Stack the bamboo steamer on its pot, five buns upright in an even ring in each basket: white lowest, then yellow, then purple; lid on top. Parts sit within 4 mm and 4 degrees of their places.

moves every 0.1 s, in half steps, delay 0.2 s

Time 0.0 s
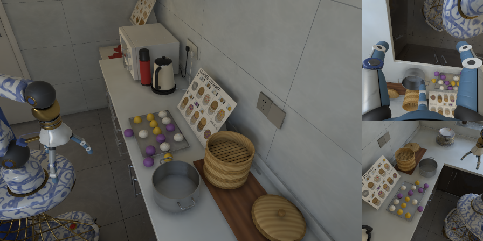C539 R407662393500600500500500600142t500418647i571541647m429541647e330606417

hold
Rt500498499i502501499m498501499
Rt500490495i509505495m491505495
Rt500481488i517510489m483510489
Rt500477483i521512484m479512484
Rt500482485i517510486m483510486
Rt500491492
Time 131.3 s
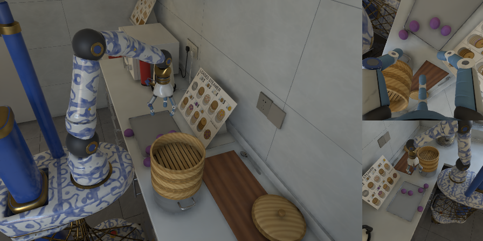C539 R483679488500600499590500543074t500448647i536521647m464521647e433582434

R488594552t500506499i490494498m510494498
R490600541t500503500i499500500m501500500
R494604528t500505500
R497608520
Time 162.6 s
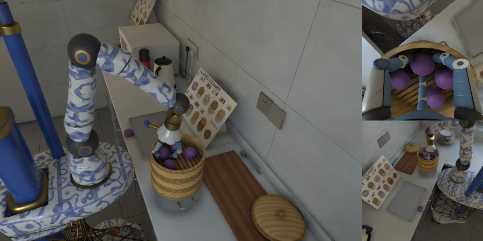C539 R487687427478597505568512572048t500468646i528516646m472516646e434580418

hold
hold
hold
R506470497
R513438499t500498500i502501500m498501500
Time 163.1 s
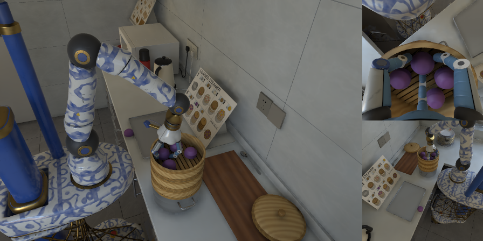C539 R487687427478597505568511572051t500466646i529517647m471516646e434579418

R511414506499504499500t500496500i504502500m496502500
R506408520497506497500
R486430551497508497500
R464464577497510497500t500499500m499501500
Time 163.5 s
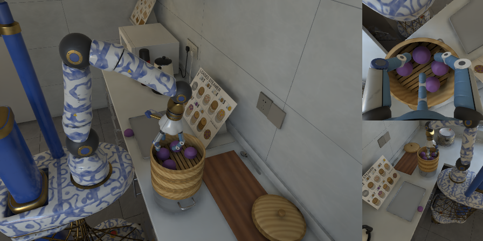C539 R489674427479598505570511571056t500464646i531519647m469518646e429579416

R450500591497510497500t500499501i501500500
R444524591499508496500
R442536589499508496500
R442540589499510496500
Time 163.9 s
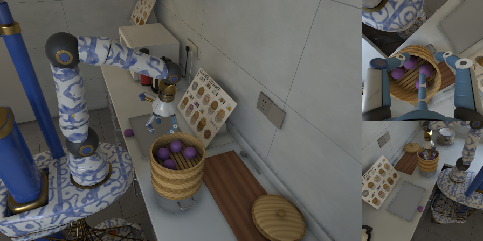C539 R482667441482598504574511567060t500462646i533519647m467519646e421578414

R442540589499510496500
R444538588499510496500
R444538588500510497500
R442540589501510496500
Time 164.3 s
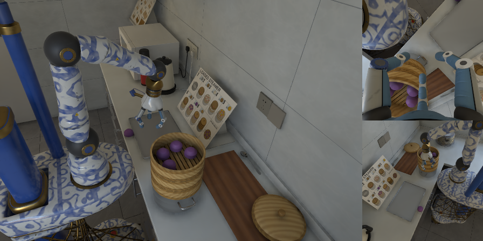C539 R469676462486599502579509561060t500462647i533519647m467519646e419578416

R442540589500508494500
R442540589500508494500
R444544588500510497500
R445548587500510497500
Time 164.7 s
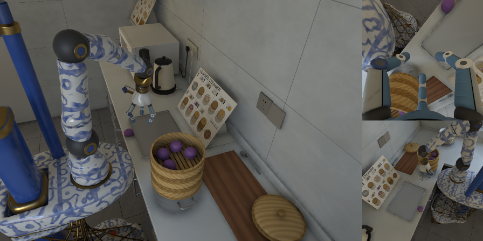C539 R457685480490599501583507555060t500462647i533519647m467519646e423578422

R447552585501510496500e517518571
R448556581501510496500
R449562577500510494500
R452572574500510494500
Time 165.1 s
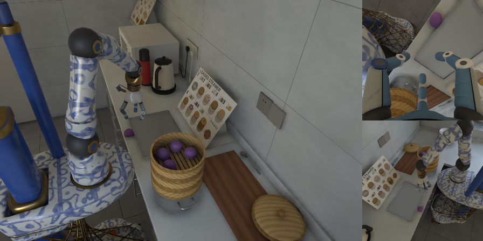C539 R445695498493600501587506549060t500462647i533519647m467519646e428581436

R459580567501508496500
R464586557501508496500
R471594547501510496500
R478596534503510494500
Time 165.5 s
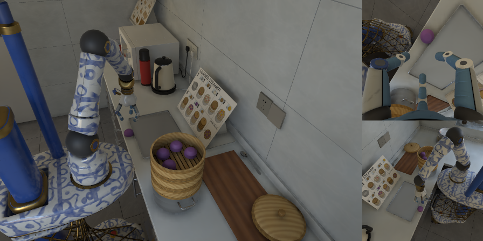C539 R437708511496600500590504544060t500462647i533519647m467519646e430589454

R487584521501508496500
R494566509501504496500
R499536501
hold
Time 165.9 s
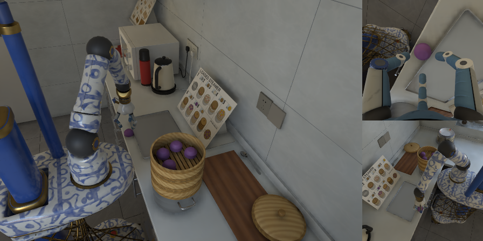C539 R432729519499600499593501537060t500462647i533519647m467519646e428600470

hold
hold
R501522499500502500500
R501544496t500504500i498499500m502499500
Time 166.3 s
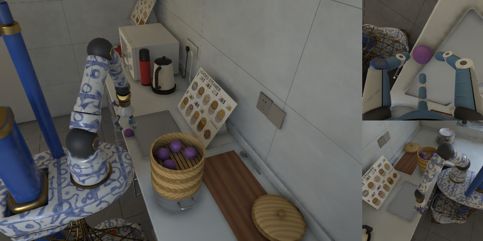C539 R431732519500600500593500537060t500462647i533519647m467519646e427603473

R500548497t500509500i493496500m507496500
R499538499t500512500i490494500m510494500
R499522499t500506500i491495500m509495500
R501508499t500503499i498498499m501500500
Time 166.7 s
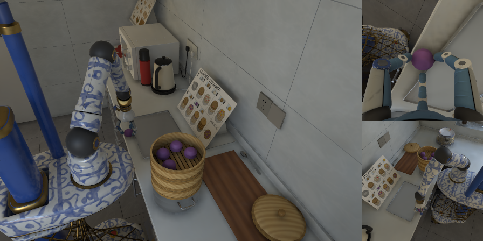C539 R431740519500600500593500536050t500468647i529517647m471517646e428607476

Rt500506497i494496497m504498498
hold
hold
hold
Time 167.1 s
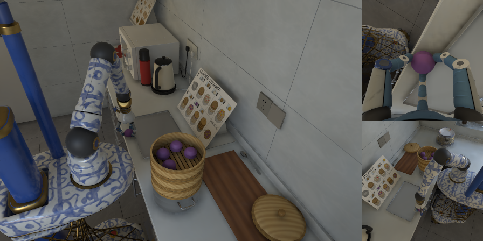C539 R431742519500600500593500536047t500469647i529516647m473515647e428609478

R501476499
R501448499
R504420496500494500500
R507404490499490499500
R513396482496486499500
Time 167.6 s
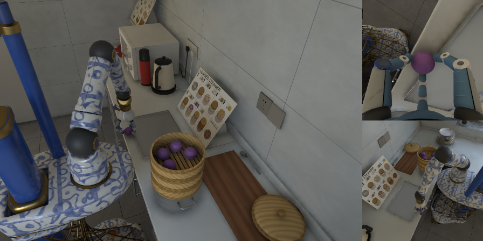C539 R432739519500600500593500536047t500469646i528517646m473515646e427605475

R520396472494484497500
R528402463494484497500
R535410453494484497500
R541418442494484497500
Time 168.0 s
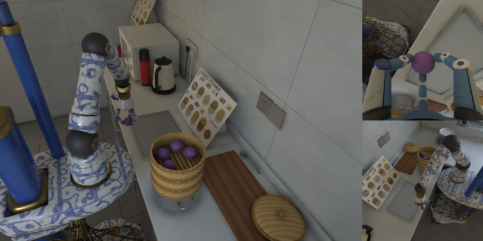C539 R433718516501600499590499544047t500469646i528517646m473516646e427593461

R546426436494484497500
R551438429493484499500
R555446425493484499500
R558452419493484499500i494495498m505497498
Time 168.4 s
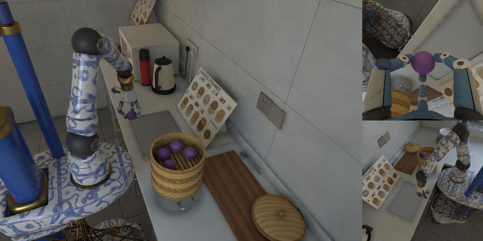C539 R443698504504600497583498555047t500469646i528517646m473516646e426584444

R559458418494484497500
R560462416494484497500
R560462416493484499500
R560462416493484499500
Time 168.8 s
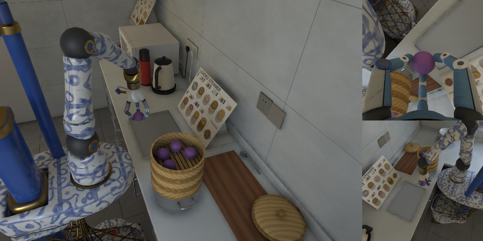C539 R453689489505600494577499564047t500469646i528517646m473515646e424579429

R560462416493484499500
R560462416493484499500
R560460416493486499500
R562460415493484499500
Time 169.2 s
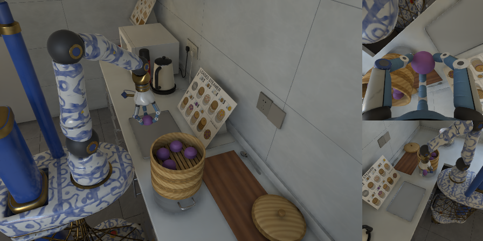C539 R467680470507599492568501573047t500469646i528516646m474515646e420578418

R560462416493484499500
R560464416492484497500
R562466415492484497500
R565468415493484499500
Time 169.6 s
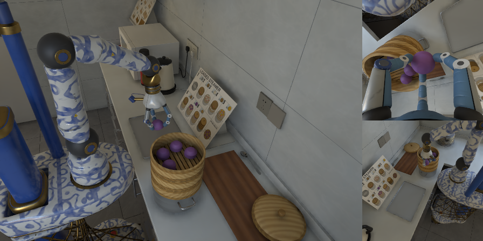C539 R479673454509599490560503580047t500469646i528516646m474515646e416577412

R563472413493484499500
R563480413493486499500
R563492413493486499500
R559514418493484499500
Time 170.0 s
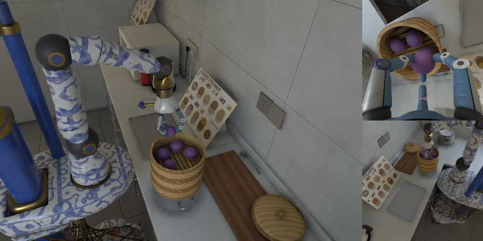C539 R493665434511598487549506587047t500469646i528516646m474515646e416577410

R553534426493484499500
R537546449494488497500
R520548474494490497500
R506530491
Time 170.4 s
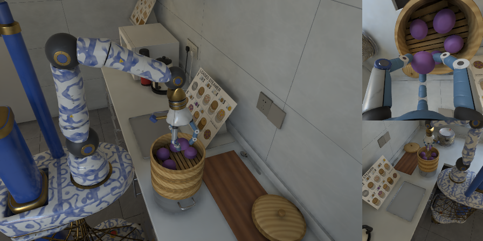C539 R506667417513598484539510591047t500469646i528516646m474515646e423578413

R501512499
hold
hold
R503518497
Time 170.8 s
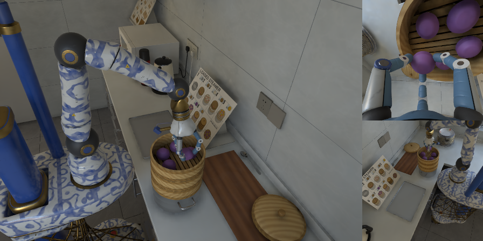C539 R508674414514597483535511593047t500469646i528516646m474515646e426578416

R507536496
R510546493
R508544491
R504534493
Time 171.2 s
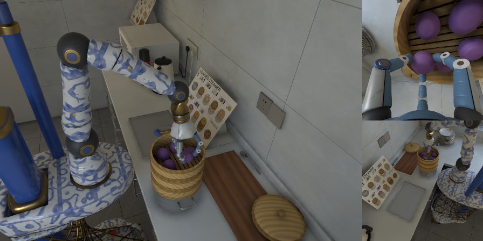C539 R509678414514597482535511593047t500469646i528516646m474515646e429578417

R504524496t500504499i495496498m503498499
R501514499t500501500i498499500m501499500
Rt500499500i501500500m499500500
R500500500t500499500i501501500m499501500
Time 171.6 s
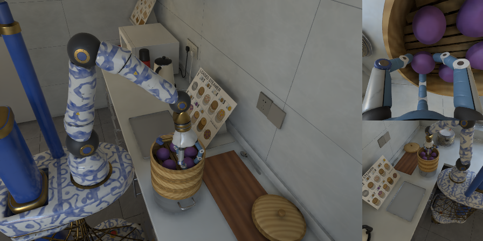C539 R510685412514597482535512593047t500469646i528516646m474515646e434579420

Rt500498500i502501500m499501500
Ri502501500m499501500
hold
Rt500499500i500499500m499501500
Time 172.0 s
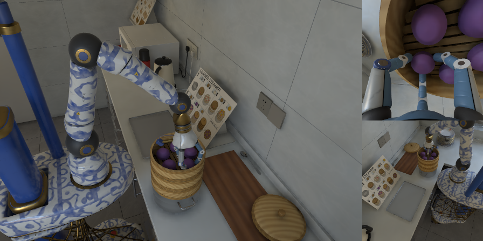C539 R510687412515597483535511593050t500467647i530517646m472516646e434580420

Rt500499500i499500500m498501500
Rt500499500
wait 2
R499500499
R497500500
R497500500m498501501
R497500500m499500500
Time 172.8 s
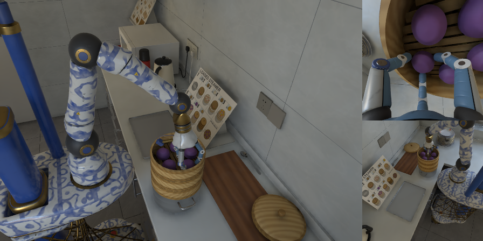C539 R510687412515597483535511593053t500465647i530518647m471517646e434580420

Ri501500500
hold
hold
R497498500
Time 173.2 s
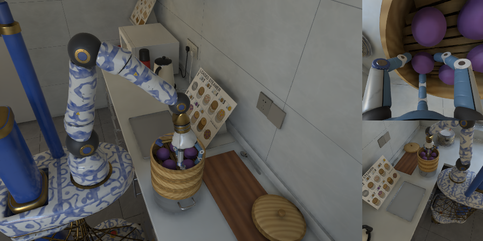C539 R510687412515597483535511593054t500465647i530518647m469518646e433579420

hold
R496500499
hold
R497500500
hold
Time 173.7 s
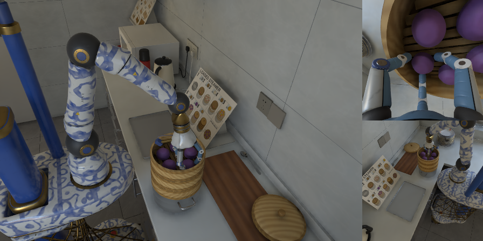C539 R509686412515597483535511593055t500465647i531518647m469518646e433579419

Rm501500501
hold
R500494500
R496470504m502500500
R490446513501500501500t500497500i502501500m499501500
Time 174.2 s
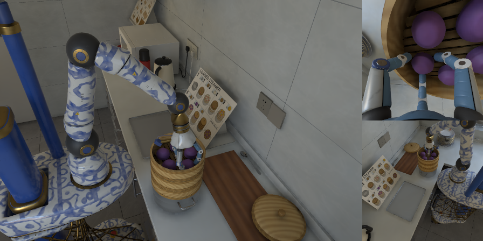C539 R509686412515597483535511593055t500465647i531518647m468518647e433579419

R482442524510500507500t500492500i507504500m493504500
R476454535518500515500t500487500i511506500m488506500
R473476541523500520500t500484500i514508500m485508500
R475494540523500520500t500483500i515509500m484509499
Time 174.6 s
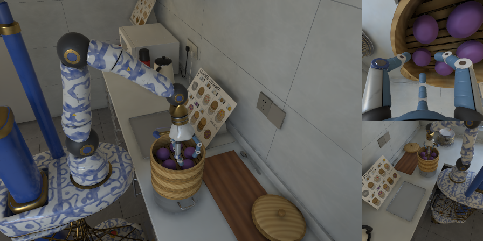C539 R507678415513598485535509593060t500461647i533519647m467519647e427578416

R483500526517500514500t500483500i516509500m484509499
Rt500483500i516509500m484509500
Rt500482500i516509500m484509500
Rt500484499i515509499m485509499
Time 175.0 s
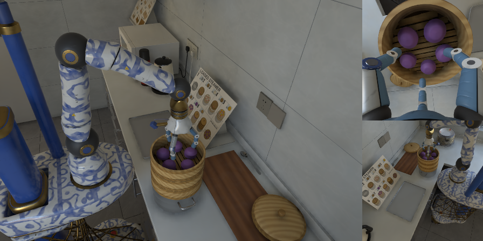C539 R501674423501600499535500594102t500440647i551529647m449529647e427578416

Rt500487498i512507498m488507498
hold
Rt500496499
hold
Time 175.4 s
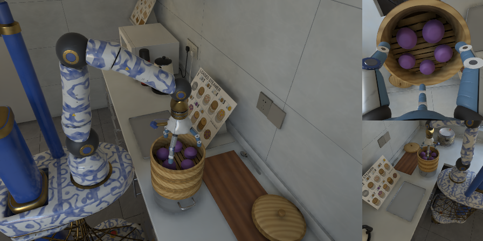C539 R501674423500600500535500594142t500421647i569540647m431540646e427578416

hold
hold
Rt500499499i502501499m499501499
hold
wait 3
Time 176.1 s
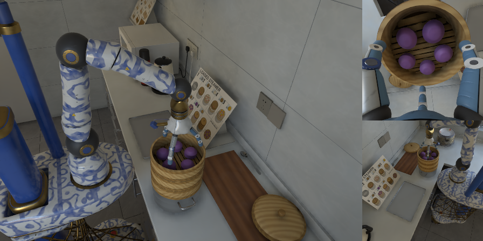C539 R501675423500600500535500594142t500414644i575543645m425543644e427578416

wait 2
R499502501
R499512501
R500522500
R501528501
R500530500
R500528500
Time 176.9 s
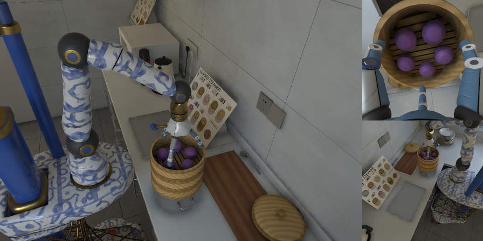C539 R501678423500600500534500594142t500414644i575543645m425543644e428578416

R500524500t500499499i501501499m499500499
R500514500t500494496i505503496m495503496
hold
hold
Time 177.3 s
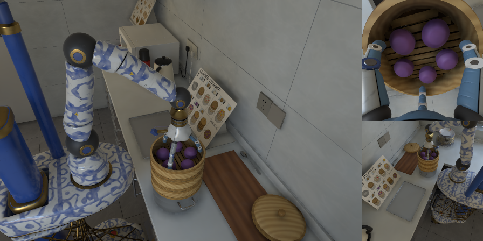C539 R501683423500600500535500594142t500413644i575543644m425543644e431579418

hold
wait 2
R497500497
R494500497
R493500496
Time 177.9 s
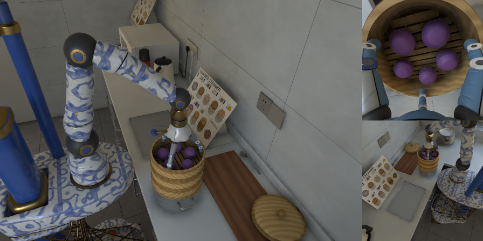C539 R501684423500600500535500594142t500408640i580546641m421546641e431579418

R493500493
hold
Rt500497499
hold
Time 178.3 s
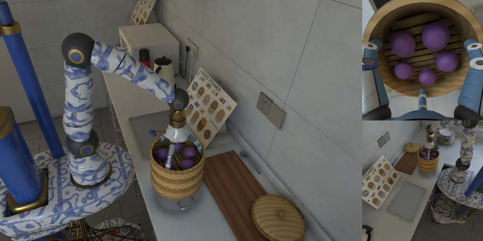C539 R500684422500600500534500594142t500410641i580546641m420546640e430579417

hold
R497500500t500497498
R494500500t500496498
R493498499
R493498499
